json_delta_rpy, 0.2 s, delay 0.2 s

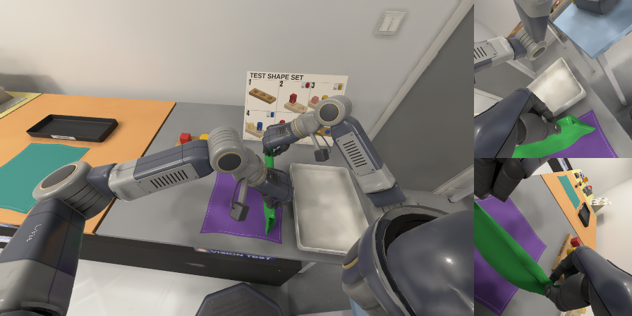R 478 -257 147, 27 -10 -96, 33 94 -1, 0, tips 16 41 123, 17 54 124, 6 45 63, -10 43 56, -22 42 51. L 304 -178 147, 9 -2 -100, 33 94 1, 0, tips 15 -46 125, 16 -59 127, 6 -45 63, -10 -43 56, -22 -42 51. Base. Camera 109 -24 589, 64 -19 -74, -29 -96 0

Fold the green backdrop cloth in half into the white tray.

{"right": {"position": {"x": -0.4, "y": 1.4, "z": -0.8}}, "left": {"position": {"x": -0.3, "y": 1.3, "z": 0.3}}}
